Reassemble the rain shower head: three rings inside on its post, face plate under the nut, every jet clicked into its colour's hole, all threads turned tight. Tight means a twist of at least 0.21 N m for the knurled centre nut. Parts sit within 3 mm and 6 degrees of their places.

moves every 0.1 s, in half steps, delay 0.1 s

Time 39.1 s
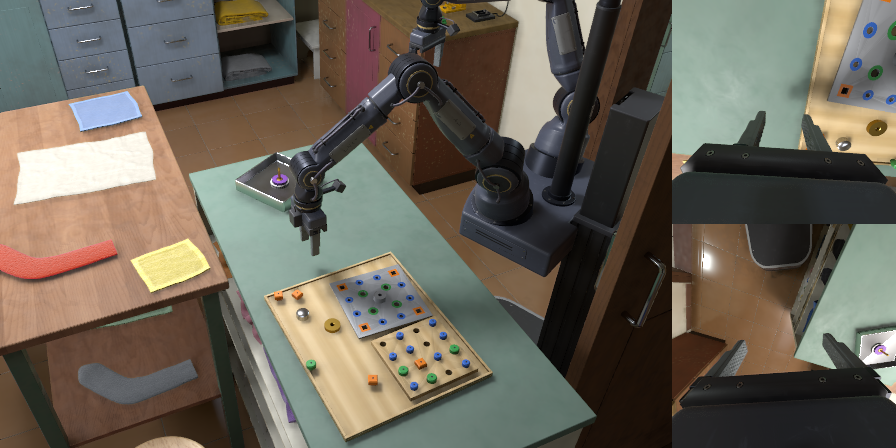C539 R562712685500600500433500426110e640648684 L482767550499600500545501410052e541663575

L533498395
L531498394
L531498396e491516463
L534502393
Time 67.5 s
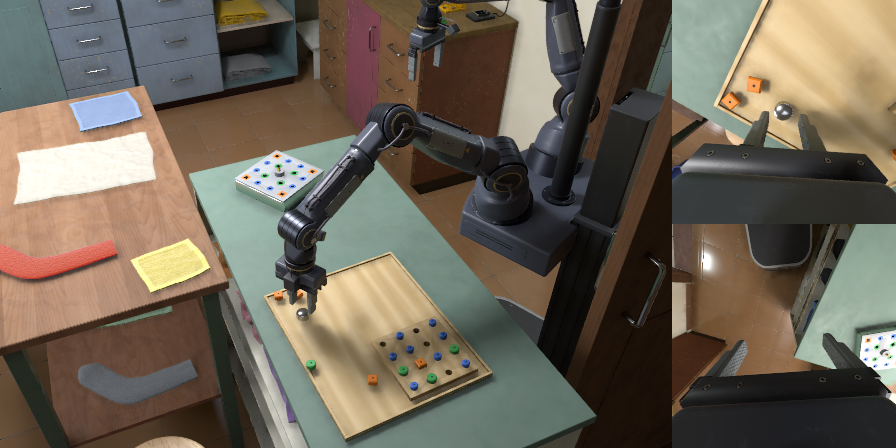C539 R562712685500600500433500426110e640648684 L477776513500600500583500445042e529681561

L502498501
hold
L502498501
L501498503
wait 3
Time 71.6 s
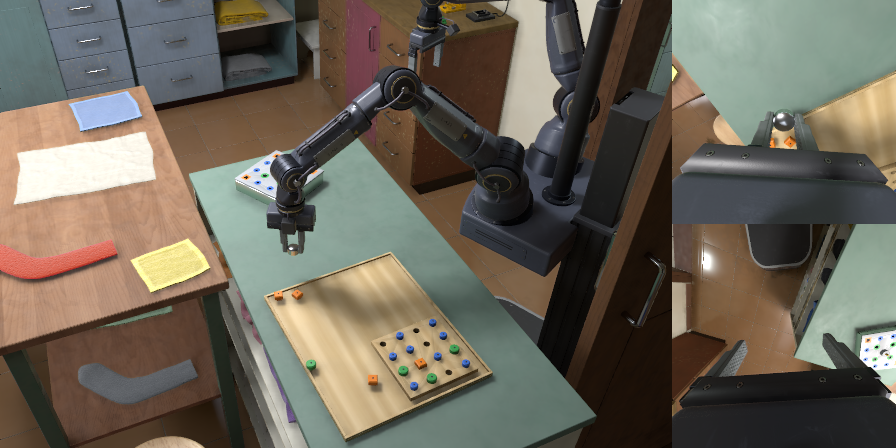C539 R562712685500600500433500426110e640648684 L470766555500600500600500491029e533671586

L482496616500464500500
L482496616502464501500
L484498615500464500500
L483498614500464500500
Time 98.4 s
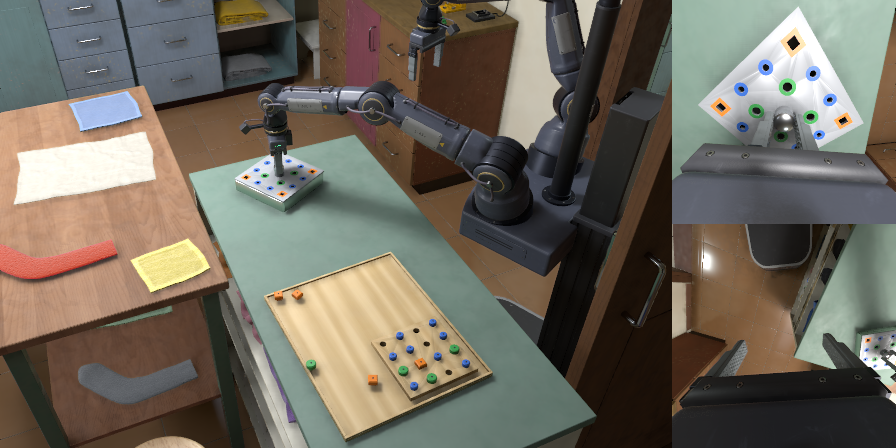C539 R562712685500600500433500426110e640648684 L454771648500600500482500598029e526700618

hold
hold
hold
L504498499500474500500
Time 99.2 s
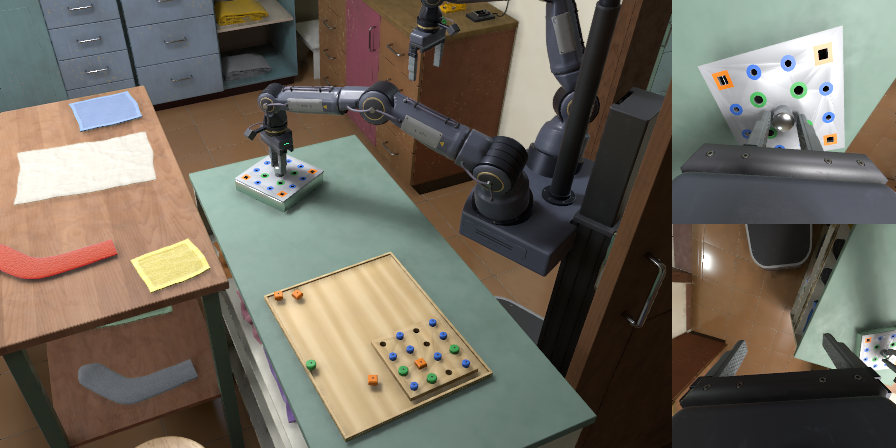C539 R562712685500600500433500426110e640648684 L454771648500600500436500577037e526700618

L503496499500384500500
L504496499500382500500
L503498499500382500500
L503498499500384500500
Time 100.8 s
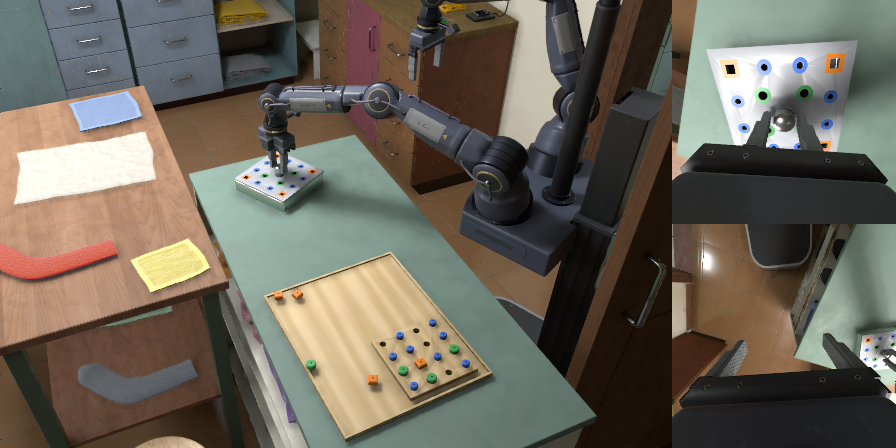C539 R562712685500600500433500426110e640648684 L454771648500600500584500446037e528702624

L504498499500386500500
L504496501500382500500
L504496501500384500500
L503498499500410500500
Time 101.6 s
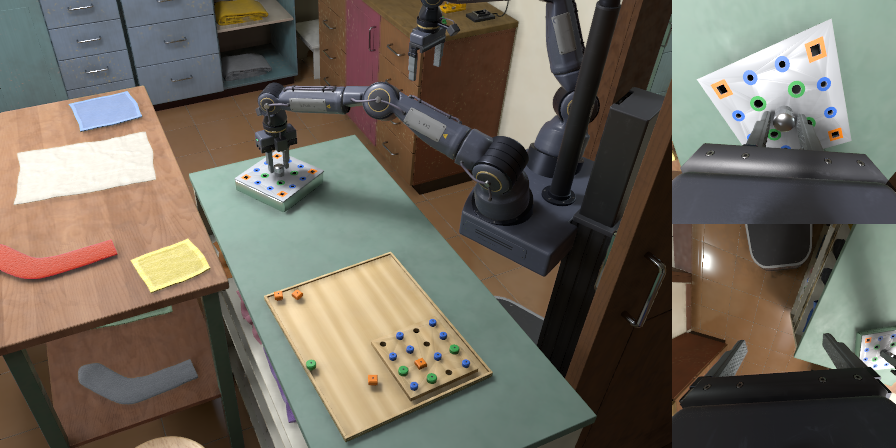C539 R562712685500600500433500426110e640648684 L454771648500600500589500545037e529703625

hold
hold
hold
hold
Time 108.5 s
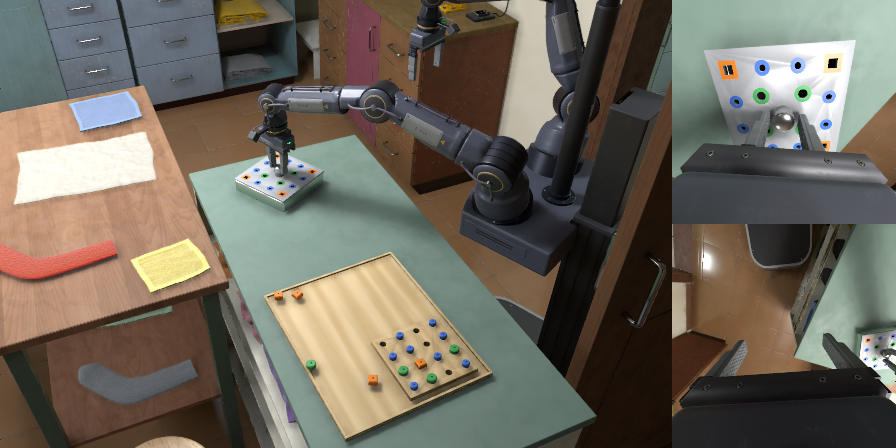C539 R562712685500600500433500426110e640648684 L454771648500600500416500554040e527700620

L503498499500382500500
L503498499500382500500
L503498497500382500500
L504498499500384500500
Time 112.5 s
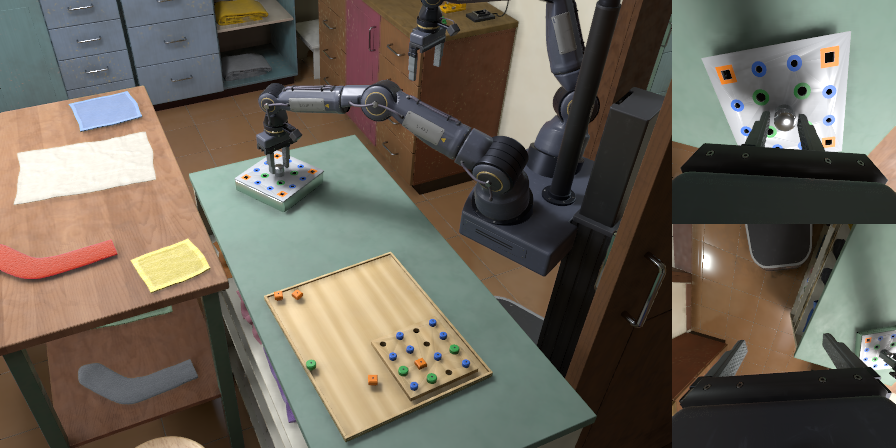C539 R562712685500600500433500426110e640648684 L454771648500600500423500437040e527700621

L504472495
L506468481500490500500e511478499
L511474461500480500500
L514480433500474500500
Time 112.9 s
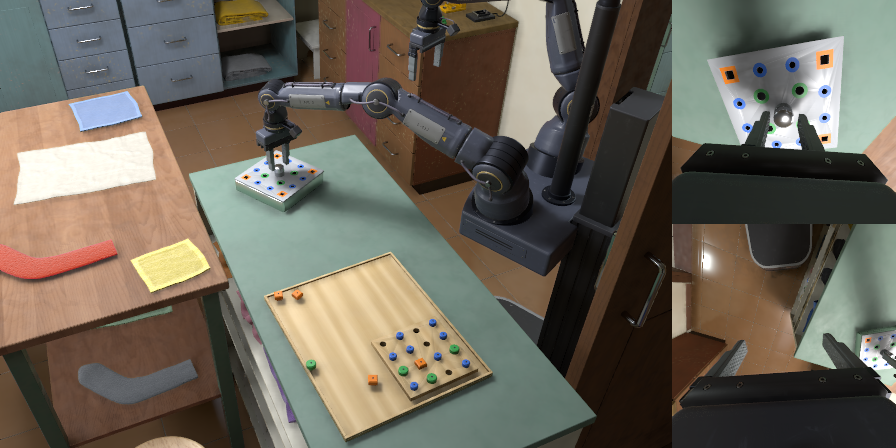C539 R562712685500600500433500426110e640648684 L455767645500600500426500433040e529694621

L518486409500472500493
L521492395500472500500
L523496388500472500500
L524498386500472500500
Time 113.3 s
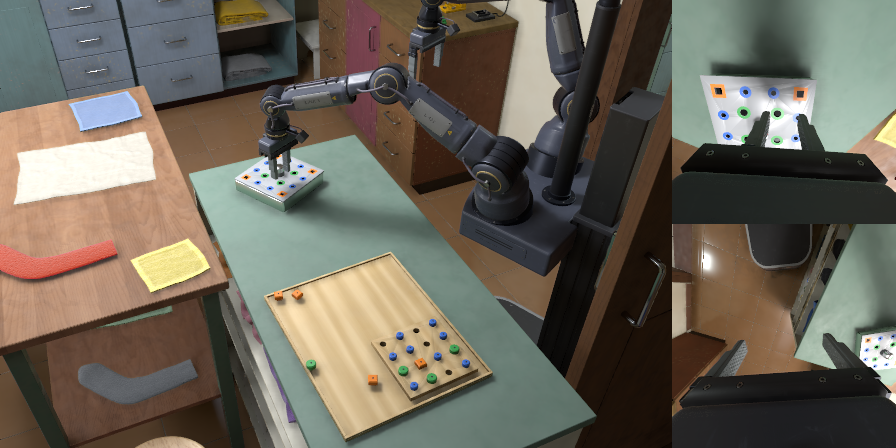C539 R562712685500600500433500426110e640648684 L457765630500600500438500421040e532684616

L522498391500472500500
L521498389498470499500
L520498391498470499500e503480467
L521498389500470500500e503482467
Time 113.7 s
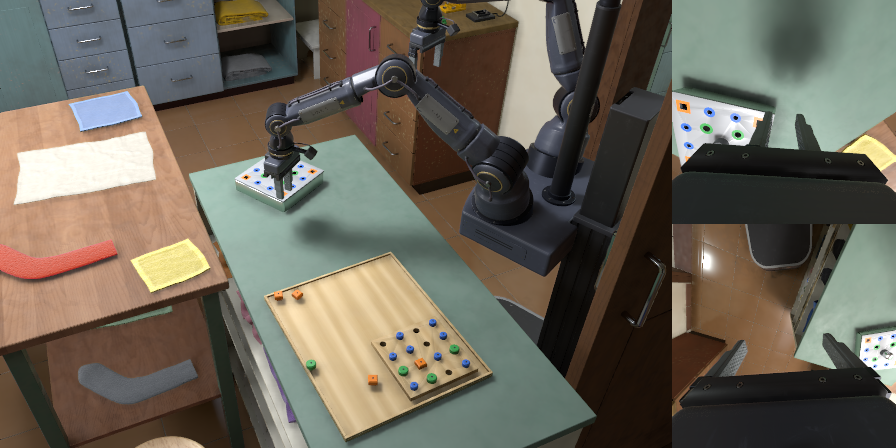C539 R562712685500600500433500426110e640648684 L462765606500600500456500410033e534675607

L522498391500470500500
L523498387500468500500
L522498391500468500500
L521496389500468500500
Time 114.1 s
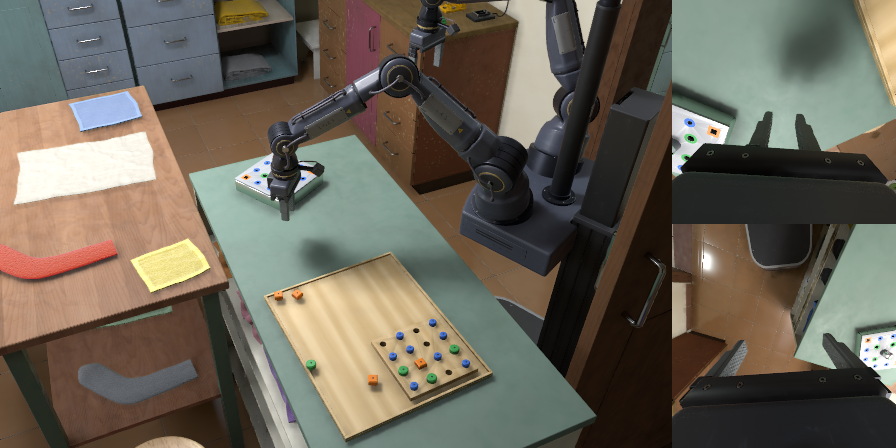C539 R562712685500600500433500426110e640648684 L466765583500600501477501403033e534671599

L520498391500470500500
L521498389498468499500
L523498387498468499500
L522496391499468502500
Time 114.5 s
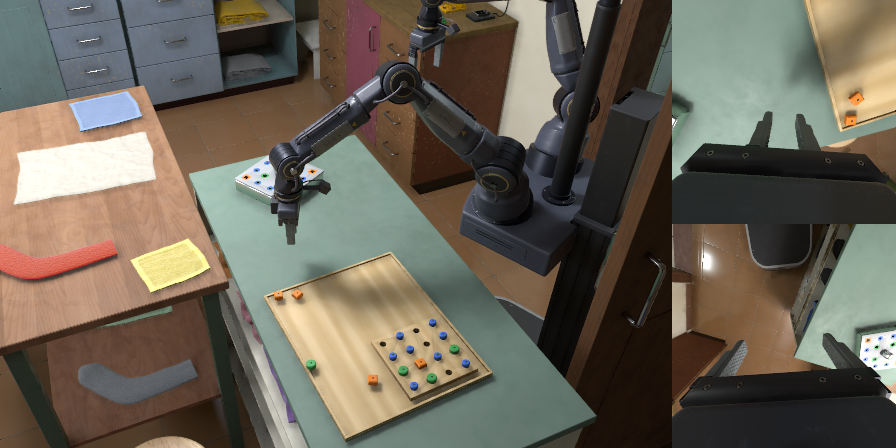C539 R562712685500600500433500426110e640648684 L470765557500600500503500400033e533671586

L521498387499468502500
L520498391500470500500e483524456
L521498389500470500500
L521498393500470500500
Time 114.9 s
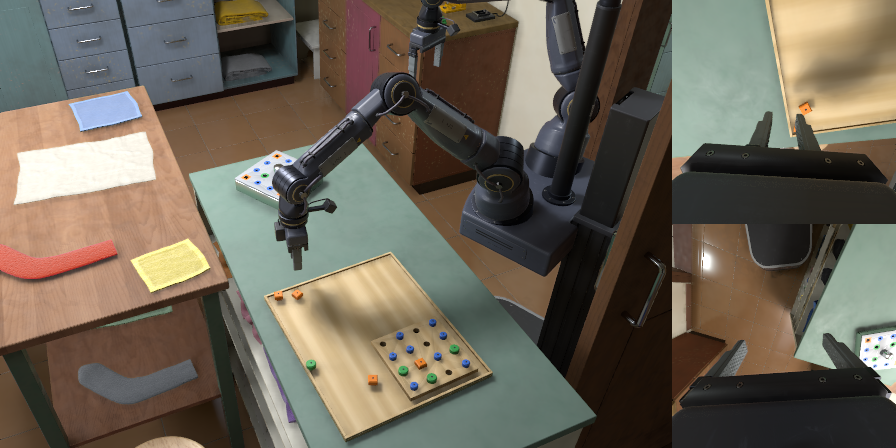C539 R562712685500600500433500426110e640648684 L473765536500600500523500403033e531674579

L523498389500468500500
L523498389500470500500
L521498389500470500500
L520498391499470502500
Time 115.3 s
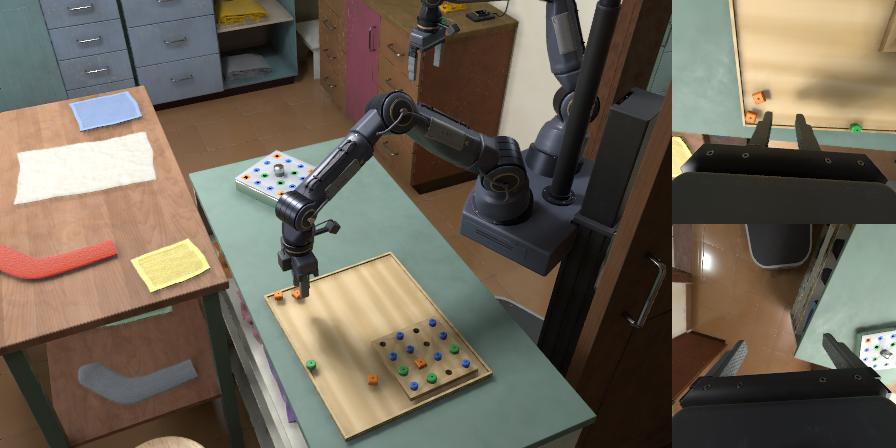C539 R562712685500600500433500426110e640648684 L477765513500600501544501410033e528680566

L522500391499470502500
L523504389500472500500
L521512395500472500500
L517530411498472499500
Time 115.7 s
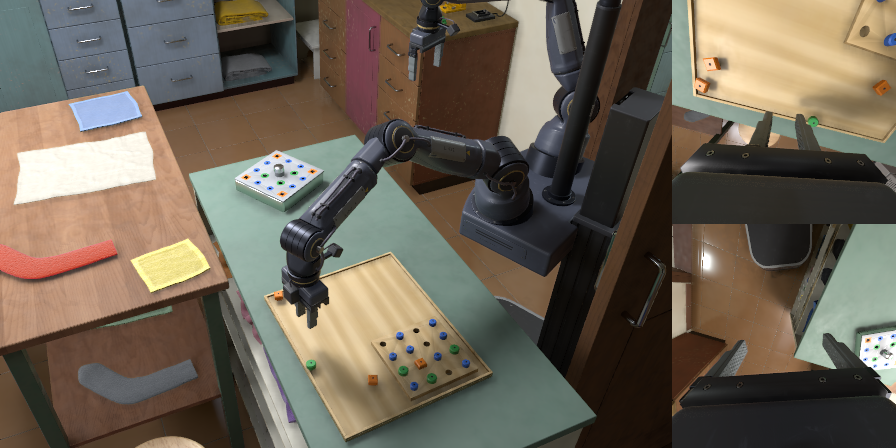C539 R562712685500600500433500426110e640648684 L482766487500600501564500423033e529694546

L515542431497472501500
L509542461499474502500
L505530485499476502500
L503514499500486500500
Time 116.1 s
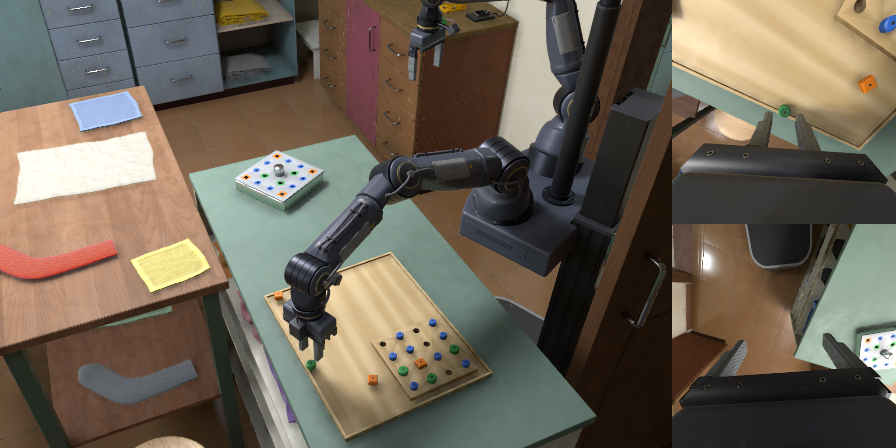C539 R562712685500600500433500426110e640648684 L484774475500600500577500437033e530704537

L502504501500494500500
hold
hold
hold
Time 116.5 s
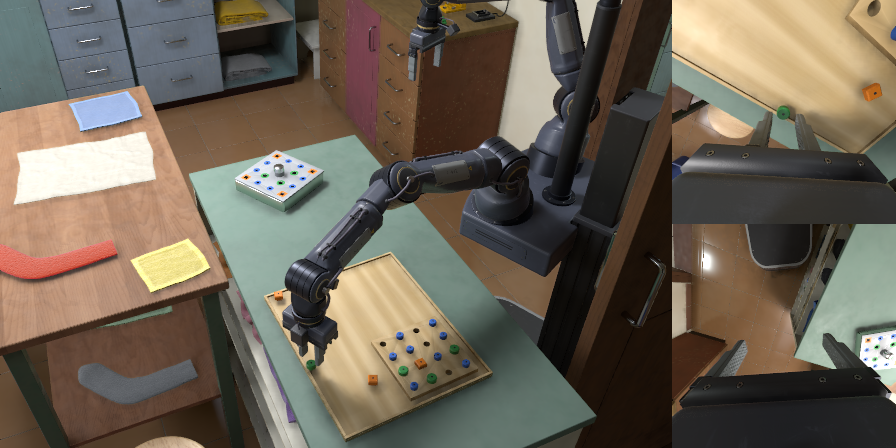C539 R562712685500600500433500426110e640648684 L484775475500600500581500441033e530705537

hold
hold
L501496503
hold
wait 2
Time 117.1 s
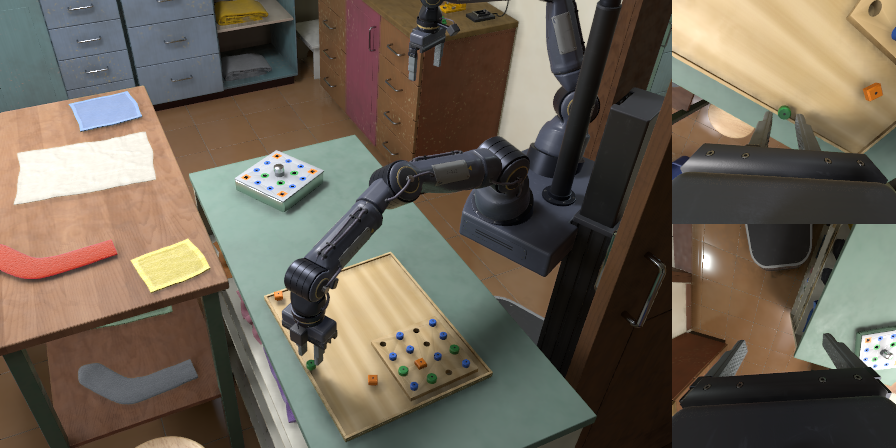C539 R562712685500600500433500426110e640648684 L483775475500600500580500440033e530705537

L502504501
L502512501
L502522501
L502526501
L504522501
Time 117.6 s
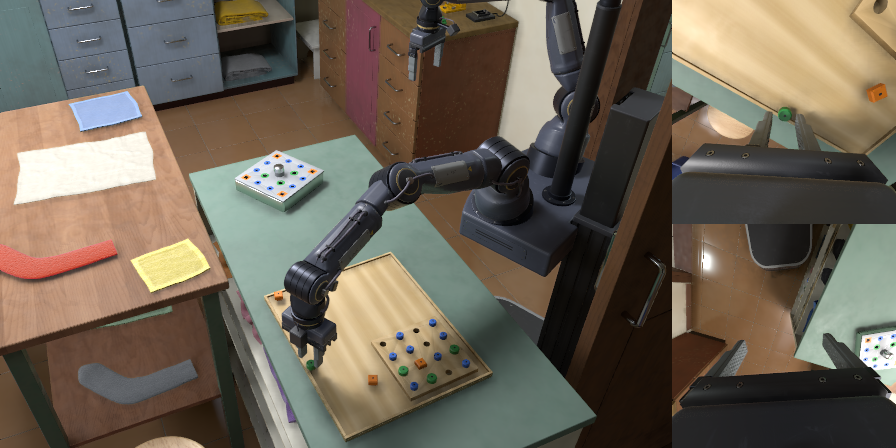C539 R562712685500600500433500426110e640648684 L483779475500600500580500440033e530707537

L502514501
hold
hold
L504498501
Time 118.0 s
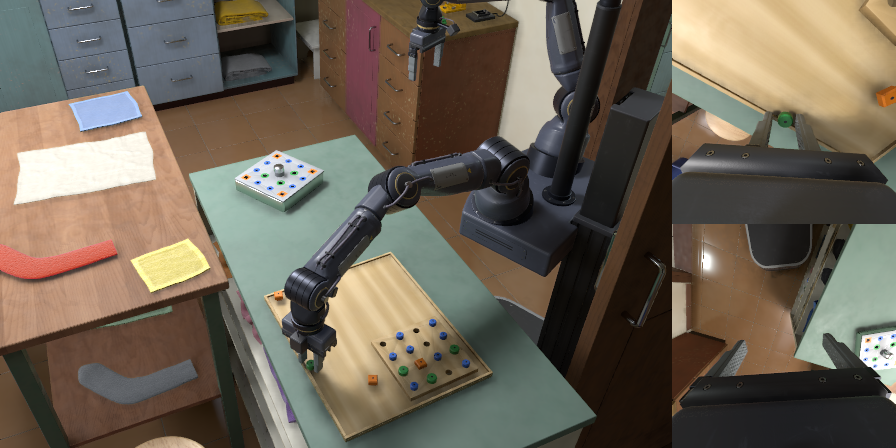C539 R562712685500600500433500426110e640648684 L483782475500600500580500441033e530708537

L504498501500500500467
hold
hold
hold
hold
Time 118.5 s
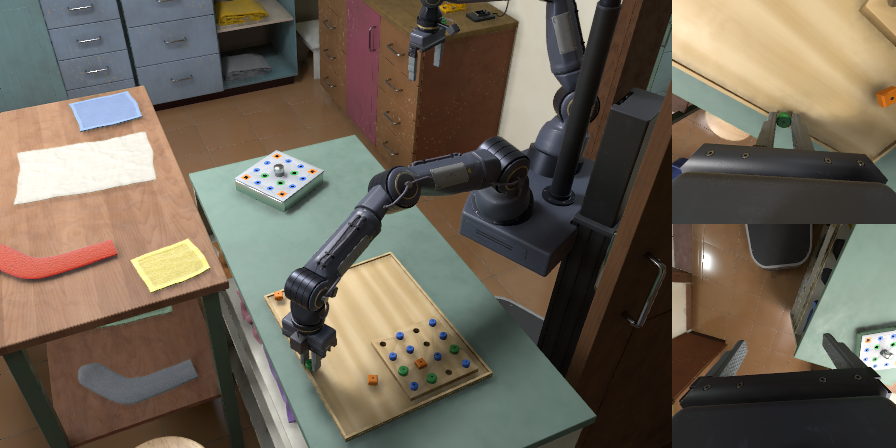C539 R562712685500600500433500426110e640648684 L483782475500600500580500441020e530708537

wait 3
L504486501
L504472501
L503450505e499482510
L500436513
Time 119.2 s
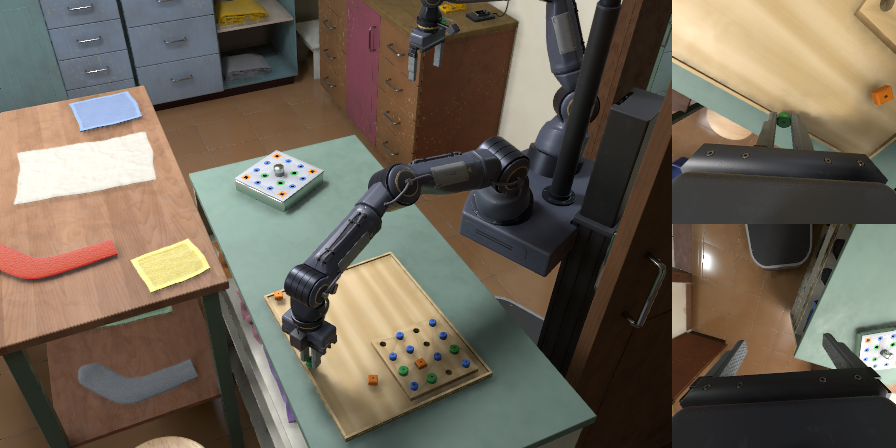C539 R562712685500600500433500426110e640648684 L483777476500600500580500441020e530706538

L495426539
L493428565
L488448591
L485472607500500500500
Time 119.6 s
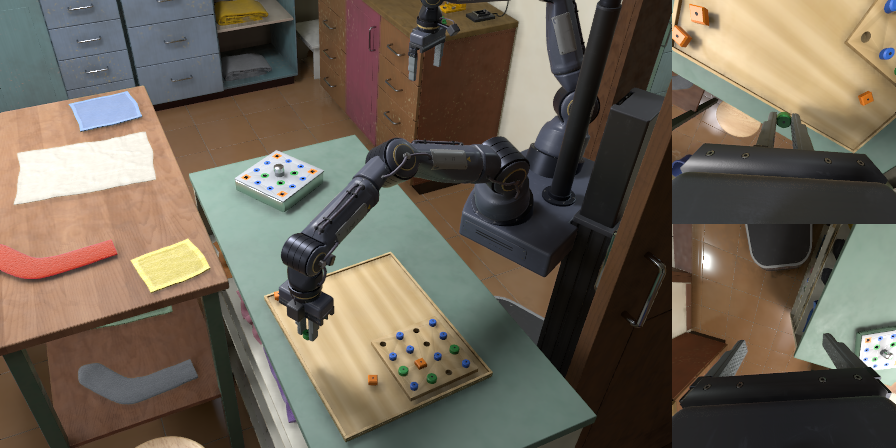C539 R562712685500600500433500426110e640648684 L481763488500600500580500441020e528692550

L484490615
L485496613
L484498615
L483498613
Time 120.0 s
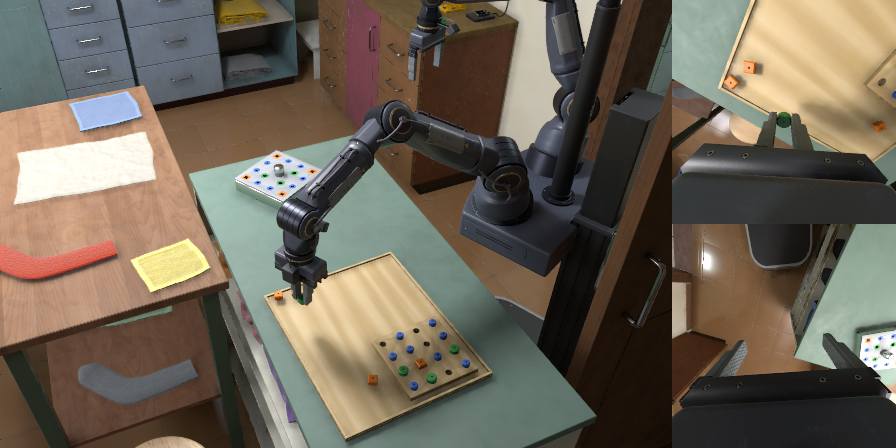C539 R562712685500600500433500426110e640648684 L478762509500600500580500441020e528683564

L483498614e505474573
L484496615e507478574
L484496617
L483498613
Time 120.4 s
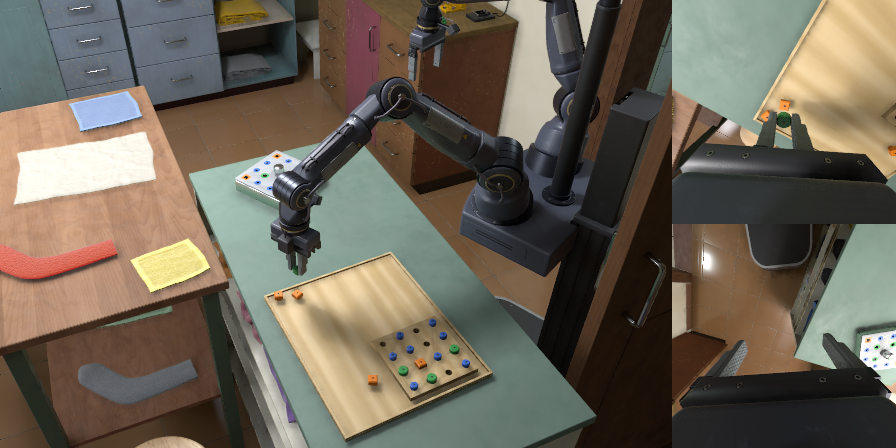C539 R562712685500600500433500426110e640648684 L473762536500600500580500441020e530675582

L483498614
L484498617
L484496615
L483498614
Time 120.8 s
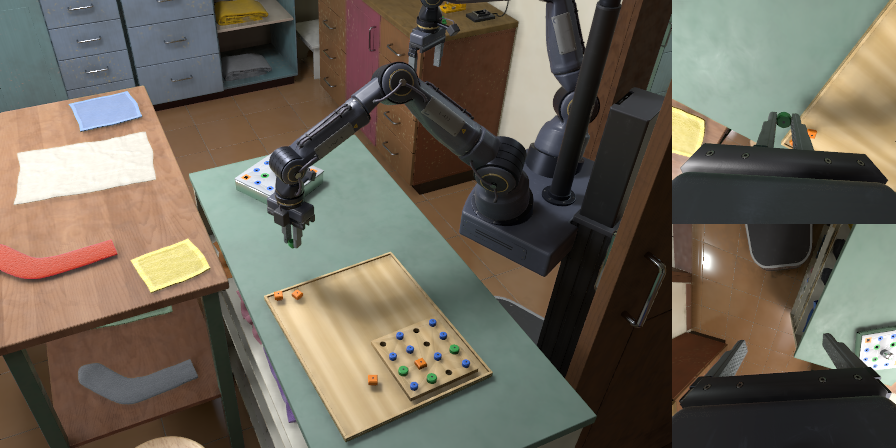C539 R562712685500600500433500426110e640648684 L469762560500600500580500441020e533672595

L483498614
L483498613e507512559
L484498617
L484498615
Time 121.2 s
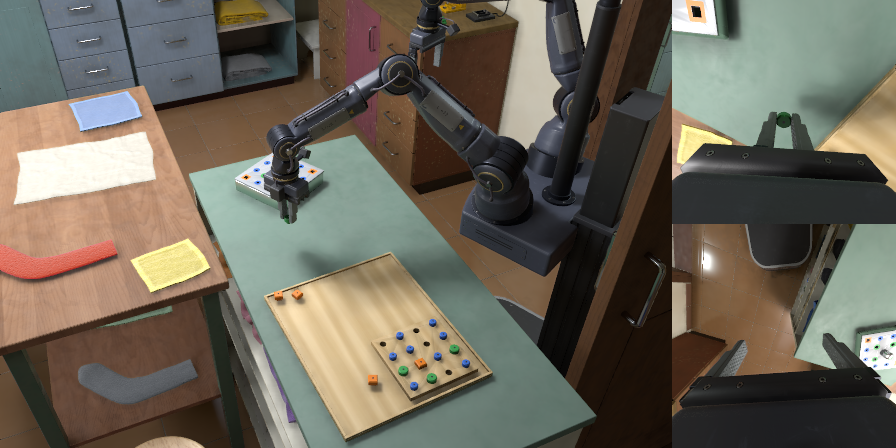C539 R562712685500600500433500426110e640648684 L465762584500600500580500441020e534674607

L483498613
L483498614
L483498614
L485498613
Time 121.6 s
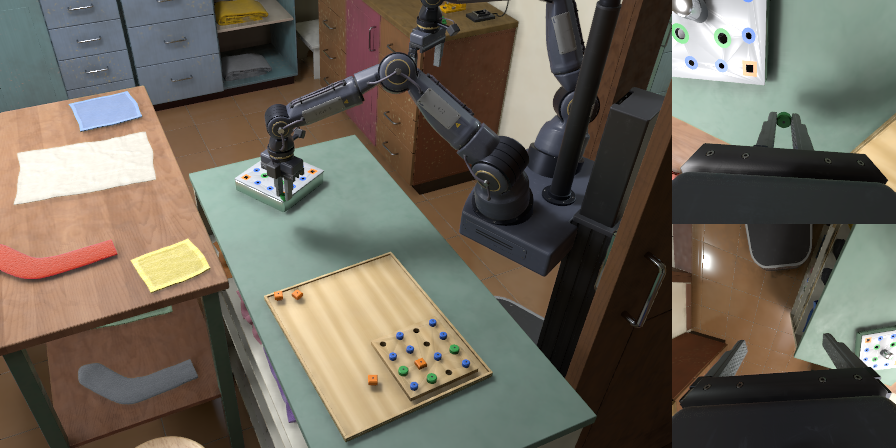C539 R562712685500600500433500426110e640648684 L461762608500600500580500441020e535679616

L484500617
L484506609
L486522597
L489538576
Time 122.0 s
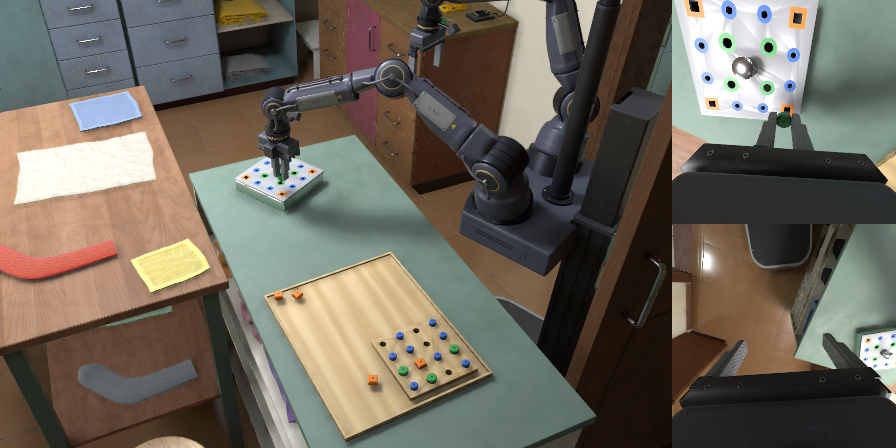C539 R562712685500600500433500426110e640648684 L457764631500600500580500440020e534688623

L493540546
L498530518
L501516503
hold
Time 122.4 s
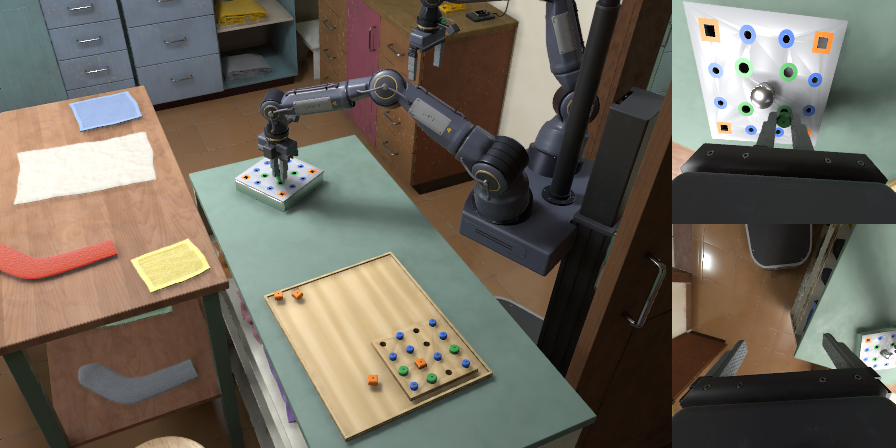C539 R562712685500600500433500426110e640648684 L456771637500600500580500441020e532694625

hold
hold
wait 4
L505504497e500508506
L505510497
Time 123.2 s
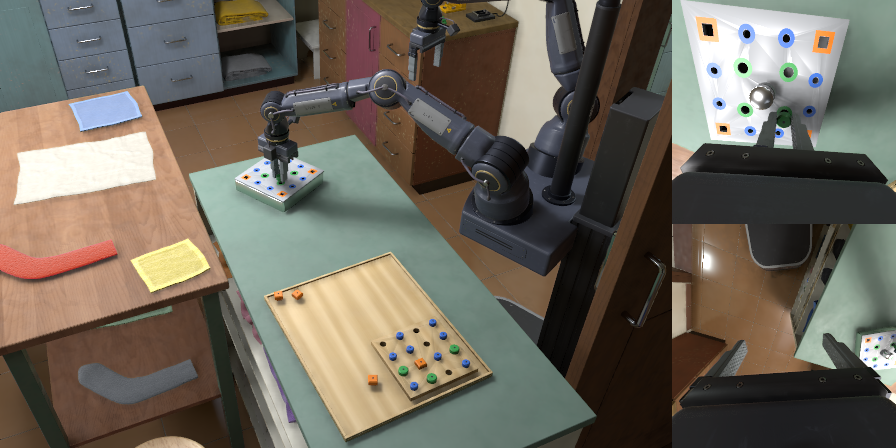C539 R562712685500600500433500426110e640648684 L456772637500600500580501441020e532694625

L504516499
L504518499
L503522499
L503526497
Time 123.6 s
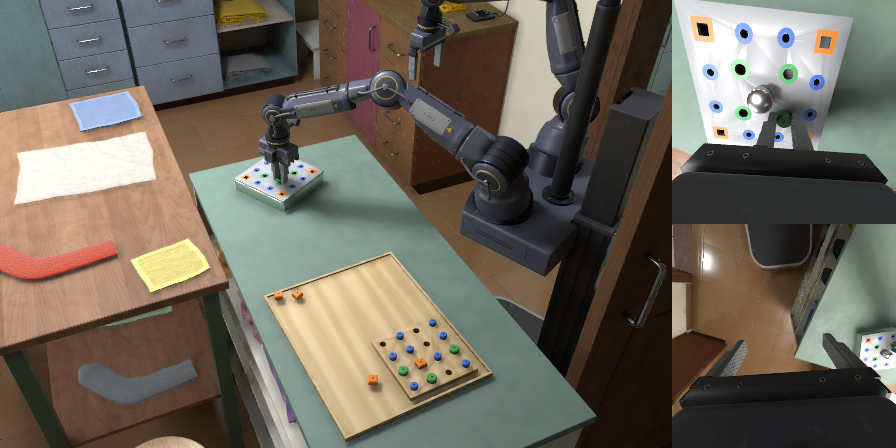C539 R562712685500600500433500426110e640648684 L456774637499600501580501440020e532695626

L503530497
L503534497
L503528497
hold
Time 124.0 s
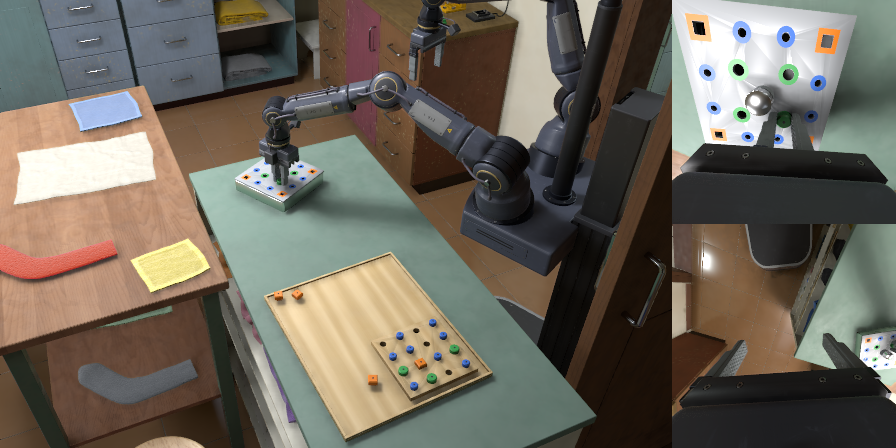C539 R562712685500600500433500426110e640648684 L456775637499600501580501440020e531697626

hold
L503520497
L504512495
L503504497
L503496497
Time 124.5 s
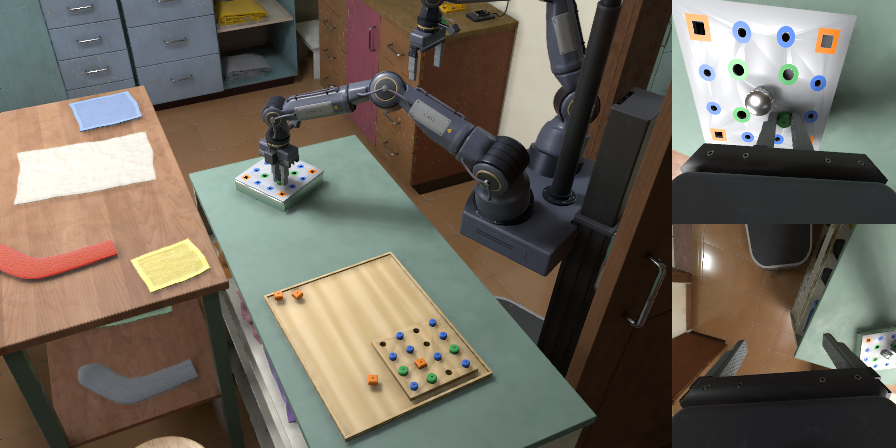C539 R562713686500600500433500426110e640648684 L456775637499600501580501440020e532696626

L503494497
hold
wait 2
L503494497498500499512
hold
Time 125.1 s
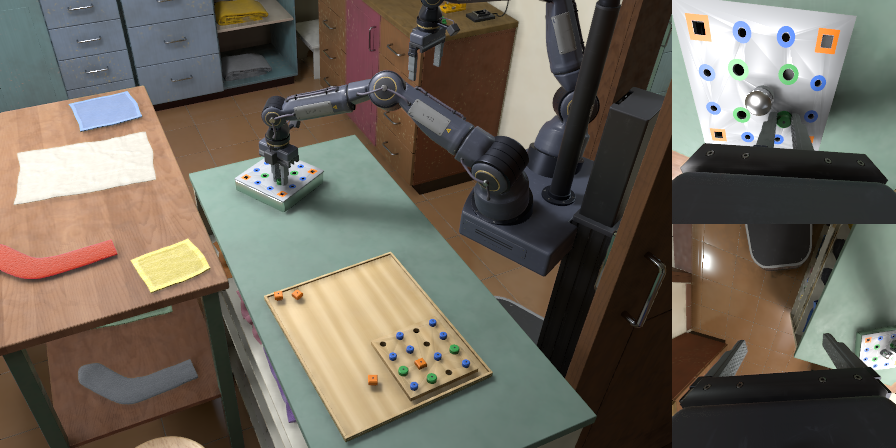C539 R562712685500600500433500426110e640648684 L456775637499600501580501440020e532696626

hold
hold
hold
hold
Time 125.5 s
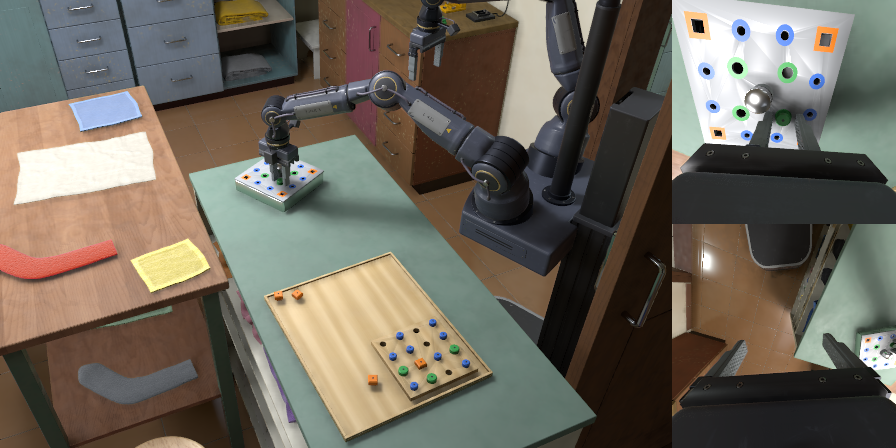C539 R562712685500600500433500426110e640648684 L456775637500600500580500440032e532696626

hold
hold
L504484499
L505470497
L511458485
